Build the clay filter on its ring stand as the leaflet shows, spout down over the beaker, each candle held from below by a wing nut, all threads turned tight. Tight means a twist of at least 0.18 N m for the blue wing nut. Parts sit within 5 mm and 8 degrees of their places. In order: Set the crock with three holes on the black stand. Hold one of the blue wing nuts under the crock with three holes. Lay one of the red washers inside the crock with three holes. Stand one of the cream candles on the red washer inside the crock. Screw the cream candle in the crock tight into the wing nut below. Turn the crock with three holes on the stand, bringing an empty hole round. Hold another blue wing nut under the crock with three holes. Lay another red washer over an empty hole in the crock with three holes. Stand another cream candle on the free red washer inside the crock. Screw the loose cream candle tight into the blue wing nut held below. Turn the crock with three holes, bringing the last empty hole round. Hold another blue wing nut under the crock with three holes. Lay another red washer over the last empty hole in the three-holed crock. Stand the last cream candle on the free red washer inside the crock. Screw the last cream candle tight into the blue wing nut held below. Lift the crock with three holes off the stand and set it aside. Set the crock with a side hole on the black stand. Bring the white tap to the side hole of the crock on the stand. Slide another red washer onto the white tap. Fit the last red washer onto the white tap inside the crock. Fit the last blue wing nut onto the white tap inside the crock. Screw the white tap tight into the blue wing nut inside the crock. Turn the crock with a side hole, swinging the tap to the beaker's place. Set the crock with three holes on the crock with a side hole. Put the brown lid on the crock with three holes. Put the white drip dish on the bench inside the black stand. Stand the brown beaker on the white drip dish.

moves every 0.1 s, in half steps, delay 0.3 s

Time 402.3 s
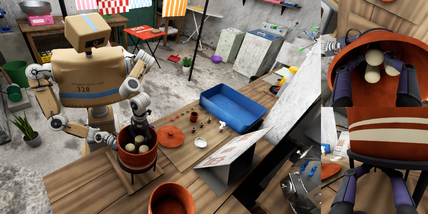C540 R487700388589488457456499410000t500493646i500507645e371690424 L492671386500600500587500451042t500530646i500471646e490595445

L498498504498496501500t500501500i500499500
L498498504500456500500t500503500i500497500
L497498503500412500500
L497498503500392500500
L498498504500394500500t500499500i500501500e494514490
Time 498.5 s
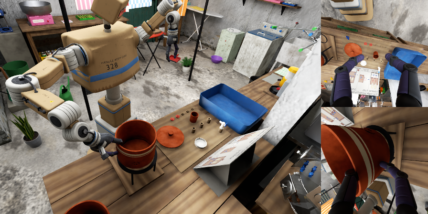C540 R471665364550581530427558464008t500496645i500520648e390598376 L533619514510599493560499580051t500535646i500467647e529552573

hold
hold
hold
hold
hold
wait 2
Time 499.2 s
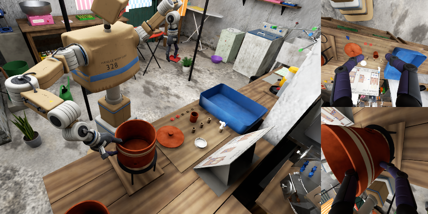C540 R471665365550581530427558464008t500496645i500520648e390598376 L533619514510599493560499580051t500535646i500467647e529552573

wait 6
R496488504
R496490504
R496492504
R498492504
R498494504
R498498504
R496500502
R496498502
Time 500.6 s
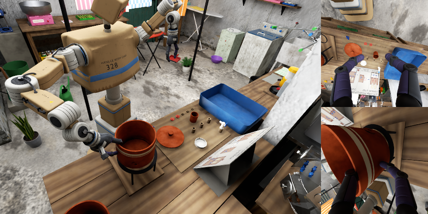C540 R471666365550581530428559464008t500496645i500520648e390598376 L533619514510599493560499580051t500535646i500467647e529552573

R496498504
hold
R496498504
hold
hold
R497490506
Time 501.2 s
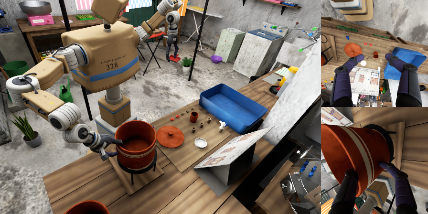C540 R471667364551581530428559464007t500496645i500519648e390599376 L533619514510599493560499580051t500535646i500467647e529552573

R499484506
R498478504
R498472504
R500472504503500492500
hold
hold
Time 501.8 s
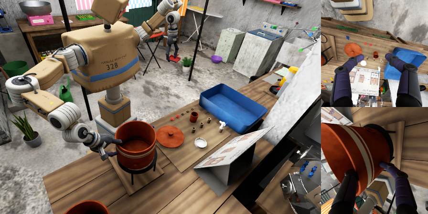C540 R470666364550581530427558464008t500496645i500520648e389598376 L533619513510599493560499580051t500535646i500467647e528552573

hold
hold
hold
hold
hold
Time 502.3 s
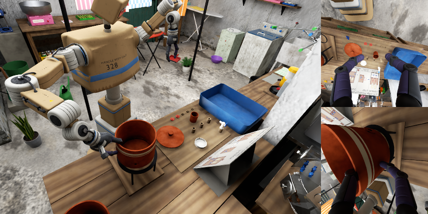C540 R471665365550581529427558464008t500496645i500520648e390598376 L533619514510599493560499580051t500535646i500467647e529552573

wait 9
R498490504
R501490506
R501490506
R501490506
R500490504
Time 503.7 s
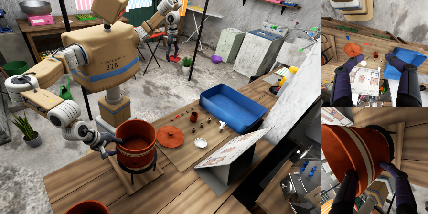C540 R471665365550581529427558464008t500496645i500520648e390598376 L533619514510599493560499580051t500535646i500467647e529552573

R500490504
hold
R498492504
R498496504
R498500504
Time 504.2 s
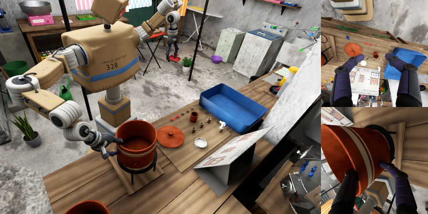C540 R471666365550581529427558464008t500496645i500520648e390598376 L533619514510599493560499580051t500535646i500467647e529552573

R496500504
R496498504
hold
hold
hold
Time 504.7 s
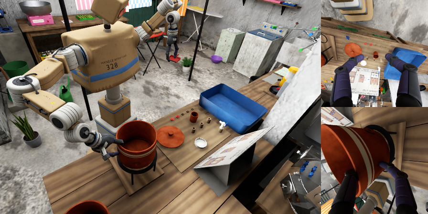C540 R472667365551581530428559464007t500496645i500520648e391599376 L533619514510599493560499580051t500535646i500467647e529552573

R497488506
R497482506
R497476506
R496472504
R498476504
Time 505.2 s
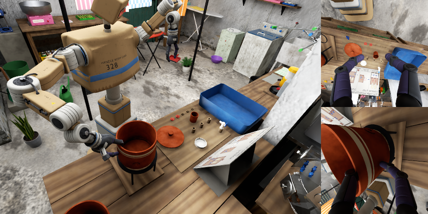C540 R472667365550581530427558464008t500496645i500520648e391599376 L533619514510599493560499580051t500535646i500467647e529552573

hold
hold
hold
hold
hold
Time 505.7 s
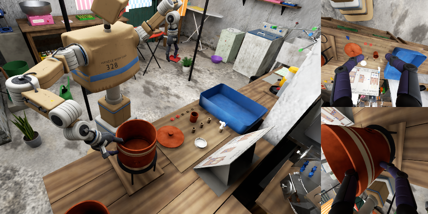C540 R472665365550581529427558464008t500496645i500520648e390598376 L533619514510599493560499580051t500535646i500467647e529552573

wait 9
R496488502
R496488500
hold
R496490502t500522485i500453471
R496490500
hold
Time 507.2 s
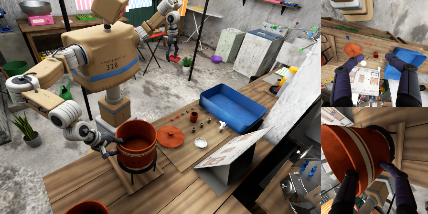C540 R471665364550581529427558464008t500496645i500520648e390598376 L533619514510599493560499580051t500535646i500467647e529552573

hold
R498492504
R498498504
R496500504
R496498504
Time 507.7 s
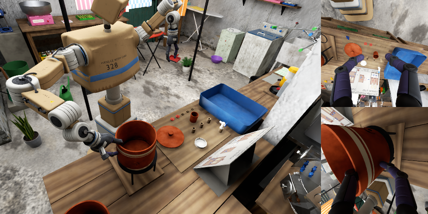C540 R471665364550581529427558464008t500496645i500520648e390598376 L533619514510599493560499580051t500535646i500467647e529552573

R496496504
hold
hold
hold
R498488504
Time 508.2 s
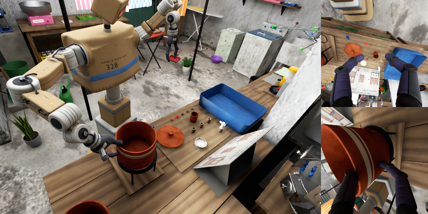C540 R471667364551581530427559464008t500495644i500520648e391599376 L533619514510599493560499580051t500535646i500467647e529552573

R498480504
R498474504
R498470504
R499474506
hold
hold
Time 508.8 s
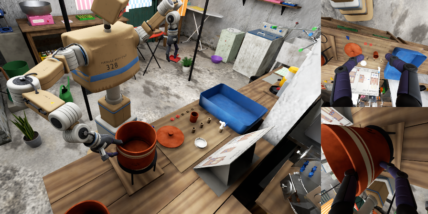C540 R471665364550581530427558464008t500495644i500520648e390598376 L533619513510599493560499580051t500535646i500467647e528552573

hold
hold
hold
hold
hold
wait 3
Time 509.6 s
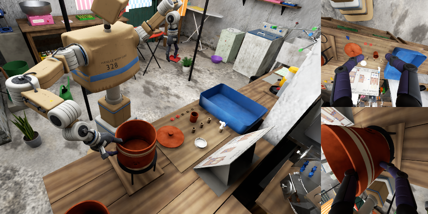C540 R471664364550581529427558464008t500495644i500520648e390598376 L533619514510599493560499580051t500535646i500467647e529552573

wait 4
R498488504
R498490504
R499492506
R499494506
R499492506
R497492506
R496494504
R496498504
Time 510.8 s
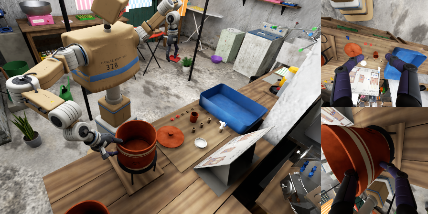C540 R471665364550581529427558464008t500495644i500520648e390598376 L533619514510599493560499580051t500535646i500467647e529552573

R498500504
R498500504
hold
hold
hold
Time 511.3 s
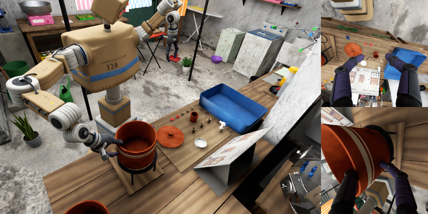C540 R471667364551581530427559464008t500495644i500520648e390599376 L532619514510599493560499580051t500535646i500467647e529552573

hold
R497490506
R497484506
R499476506
R499472506
R498476504
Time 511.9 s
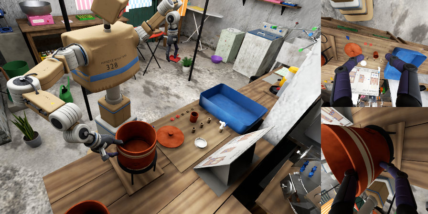C540 R471667364550581530427558464008t500496644i500520648e390599376 L533619514510599493560499580051t500535646i500467647e529552573

hold
hold
hold
E491504
E468516
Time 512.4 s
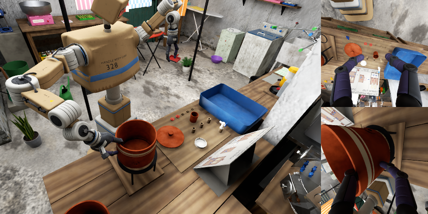C540 R471665364550581529427558464008t500495644i500520648e390598376 L533619514510599493560499580051t500535646i500467647e529552573

E437531
E414542
E411544
E431534
hold
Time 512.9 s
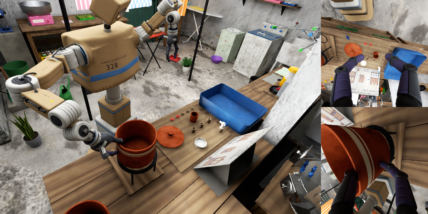C540 R471665364550581529427558464008t500495644i500520648e390598376 L533619514510599493560499580051t500535646i500467647e529552573

hold
hold
hold
hold
hold
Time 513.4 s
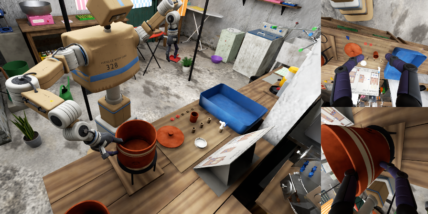C540 R471665364550581529427558464008t500495644i500520648e390598376 L533619514510599493560499580051t500535646i500467647e529552573

R498486504507502491500
R497482506507508491500
R495478507508514490500
R492480514508518490500
R490484518507522491500
R486486524505526493500
R486484527507530491500
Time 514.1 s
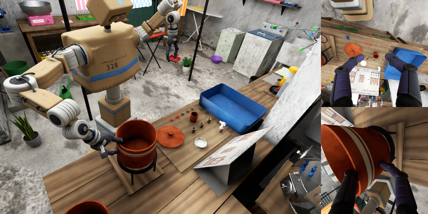C540 R471663365553581526425559471008t500496644i500520648e386599377 L533619514510599493560499580051t500535646i500467647e529552573

R489484529506534490500
R490484531506534490500
R491486533504536491500
R492486535504536491500
R494486538504538491500
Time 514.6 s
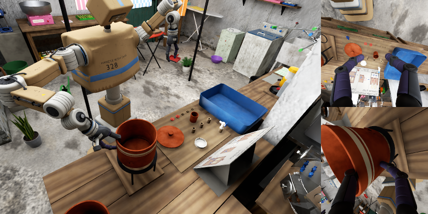C540 R468663371558581510419559493008t500495644i500520648e375601379 L533619514510599493560499580051t500535646i500467647e529552573

R496488537504538491500e506492499 Le500500493
R501490537504538491500e523490496
R502490536503538489500e532494488
R502490536502536487500e541494487
R501490534500534488500e556490486
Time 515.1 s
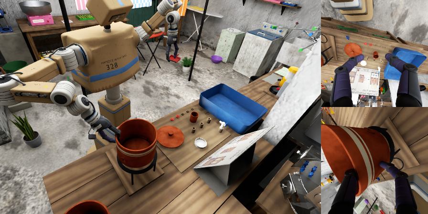C540 R467663378557582493420558518008t500495644i500520648e374599379 L533619514510599493560499580051t500535646i500467647e529552573

R505488532500532488500e574488487
R506490529500530488500e581488492
R508490525500526488500e583480500
R506490522498524489500e585470506
R506488518498520489500e579470512
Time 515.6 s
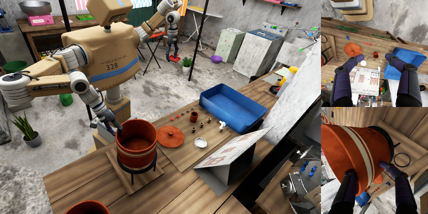C540 R469663385552582475430557543008t500495644i500520648e390595376 L533619514510599493560499580051t500535646i500467647e528552573

R503490512497516490500e568476513 Le497508495
R500488507497508490500e544488511
Re525498506
R497484502494500490500
hold
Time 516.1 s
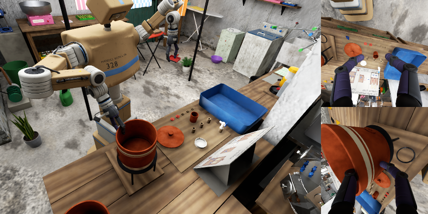C540 R471665390546582466440557556008t500495644i500520648e405588378 L533620514510599493560499580051t500535646i500467647e529552573

R498488504493500492500
R499488503490500492500
R499488503490500492500
R498488504490500492500
hold
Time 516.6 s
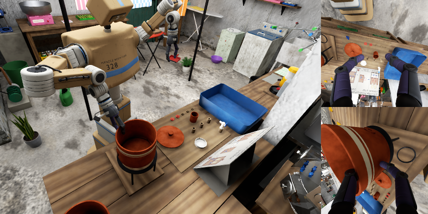C540 R471664390547581466441558556008t500495644i500520648e405588378 L533619514510599493560499580051t500535646i500467647e528552573

R499486503
R498486501493500492500
hold
hold
hold
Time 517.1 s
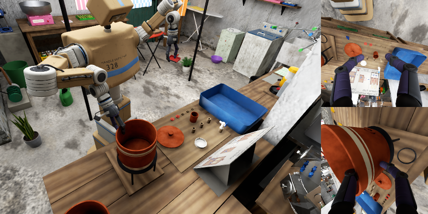C540 R471664389547581464441559555008t500495644i500520648e407588379 L533619514510599493560499580051t500535646i500467647e528552573

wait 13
R499490503e501494502
Re501492502
R498488501e499490503
Re499490503
R498488501
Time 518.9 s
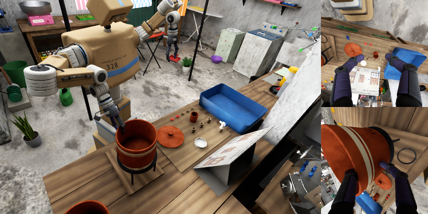C540 R471664389547581464441559555008t500495644i500520648e407587379 L533619514510599493560499580051t500535646i500467647e528552573

R498490501e498494501
R500490500e498496501
Re497500499
R498488501
hold
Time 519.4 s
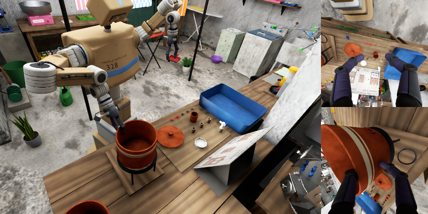C540 R471665389547581464441559555008t500496644i500520648e407584379 L533619514510599493560499580051t500535646i500467647e528552573

hold
R499490503
hold
hold
R498486504
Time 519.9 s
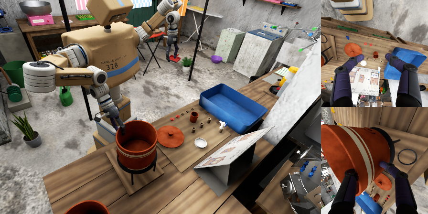C540 R471665388547581464441559555008t500495644i500520648e406585379 L533619514510599493560499580051t500535646i500467647e528552573

hold
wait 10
R499490503
R499492503
R498492504
R499492505
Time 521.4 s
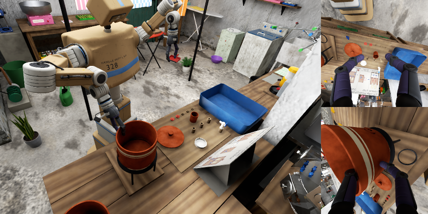C540 R471665388547581464441559555008t500496644i500520648e406585379 L533619514510599493560499580051t500535646i500467647e528552573

R500496504
R499498503
R498500504
R497498502
hold
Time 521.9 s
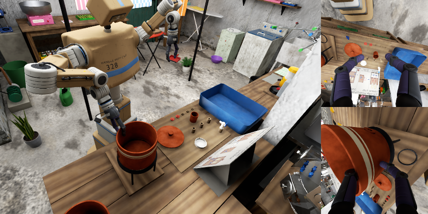C540 R471667388547581464441559555008t500495644i500520648e407586379 L533619514510599493560499580051t500535646i500467647e528552573

hold
hold
R499488505
hold
hold
hold
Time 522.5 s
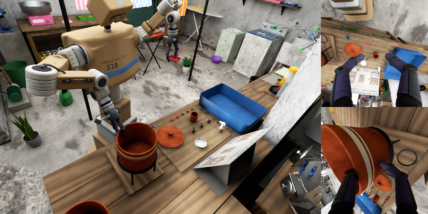C540 R471668388547581464441559555008t500495644i500520648e407587379 L533619514510599493560499580051t500535646i500467647e528552573

hold
R498488501
R499488498
hold
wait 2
R498492504
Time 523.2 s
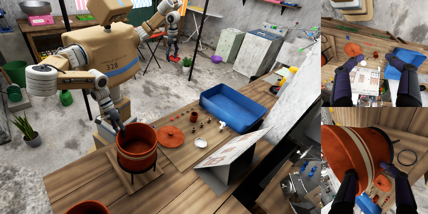C540 R471668388547581464440559555008t500495644i500520648e407588379 L533619514510599493560499580051t500535646i500467647e528552573

R498496504
R498500504
R499500503
R500498504494500494500
R502498503496500498500
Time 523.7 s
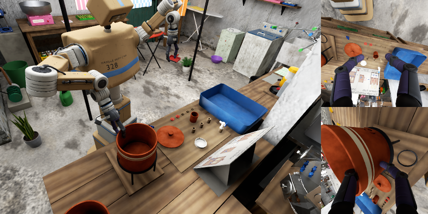C540 R471670388547581464441559555008t500496644i500520648e407589378 L533619514510599493560499580051t500535646i500467647e528552573

hold
hold
R499498503t500523485i500454473
hold
R499498503497500495500
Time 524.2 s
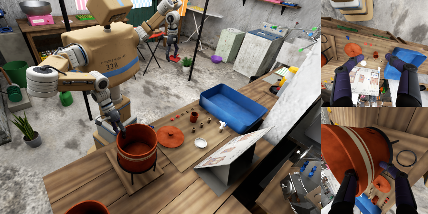C540 R471670388546581464440558555007t500496644i500519647e407589378 L533619514510599493560499580051t500535646i500467647e528552573

R499498503502500503500
R499498503504500511500
R499498503506500515500
R499498503507500517500
R499498503510500517500
R499508503514500524500t500518490i500467483
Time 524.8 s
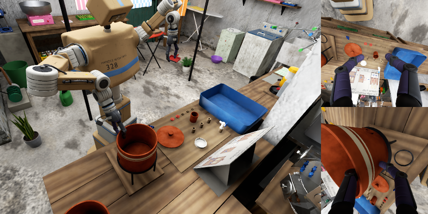C540 R472671388539587468436550558004t500496644i500517647e408588379 L533619514510599493560499580051t500535646i500467647e529552573

R499508503510500517500t500506497i500489496e523492507
Rt500499500i500503500
Rt500497500i500506501
Rt500495500i500506500
Rt500482501i500511500
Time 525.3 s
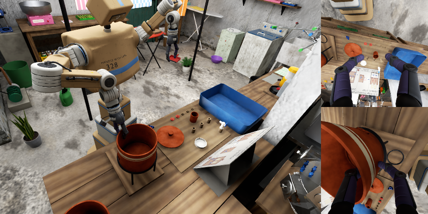C540 R472671388526594476430535562005t500495644i500517647e412585380 L533619514510599493560500580051t500535646i500467647e529552573

R495500503501500502500t500484502i500507500
Ri500502500
Rt500496501
hold
R497494502500498500500t500499500
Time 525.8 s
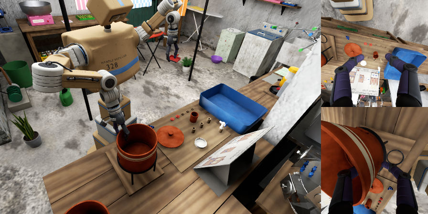C540 R472672388525594476429535562031t500478646i500526647e412585380 L533619514510599493560500580051t500535646i500467647e529552573

R495474503500494500500i500499500
R493450504501488502500
R490432503501482502500
R492424502501478502500e465458507
R494430501503480501500e470454513
R497442502503484501500e479464512
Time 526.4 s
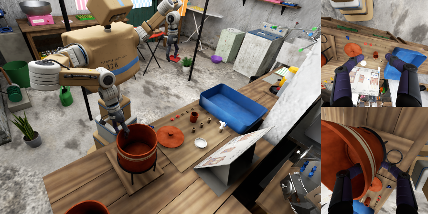C540 R471663388527594479424534556030t500477646i500523647e407581380 L533619514510599493560500580051t500535646i500467647e529552573

R499464503
hold
hold
hold
hold
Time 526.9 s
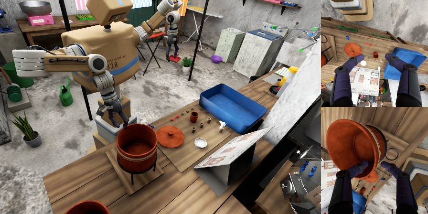C540 R470652389529594483418533547030t500477646i500523647e402574382 L533619514510599493560500580051t500535646i500467647e529552573

hold
R497498502
R497500502
hold
hold
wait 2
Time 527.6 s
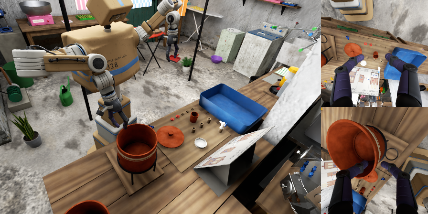C540 R470652389528594483418533548030t500477646i500523647e402574382 L533619514510599493560500580051t500535646i500467647e529552573

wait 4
R490474511508518498500
R481450518517540497500e487464517
R477444528523560496500e484456521
R477452536529574497500e490458522
R478460541530582499500e496464521
R478464541528584500500e502468520
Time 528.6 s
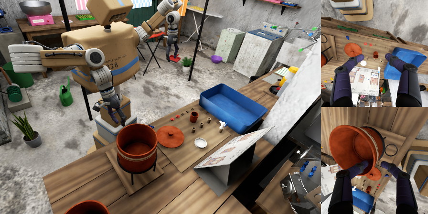C540 R466644393526596487439527575030t500477646i500523647e399569385 L533619514510599493560500580051t500535646i500467647e529552573

R479466543524586502500e503462526
R479468543523586503500e507462528
R478470545519586505500
R479470547517586506500
R480472544513576506500e512468528
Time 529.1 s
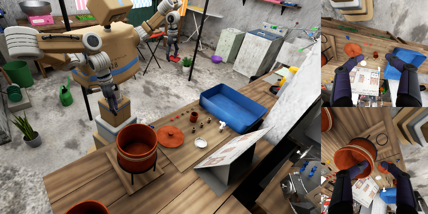C540 R461636402519598491502508600030t500477646i500523647e398559391 L533620514510599493560499580051t500535646i500467647e529552573

R481474539509564507500e506464534
R485482525505540504500e504476523
hold
hold
hold
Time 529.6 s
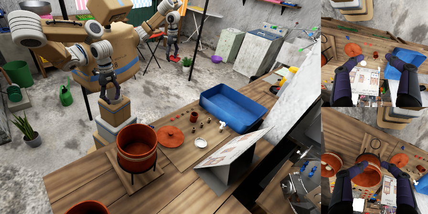C540 R457630412510599492558501581030t500477646i500523647e399551397 L533619514510599493560500580051t500535646i500467647e529552573

R498498501
hold
B501503502
B502511509
B504524519
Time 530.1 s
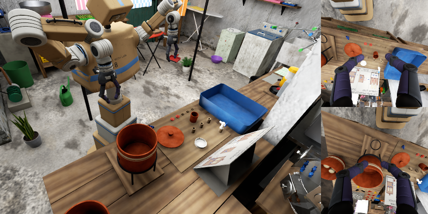C540 R456630412509599493559500581030t500477646i500523647e399551397 L533619514510599493560500580051t500535646i500467647e529552573

B506536529
B508546536
B509555543
B510562548
B510565551
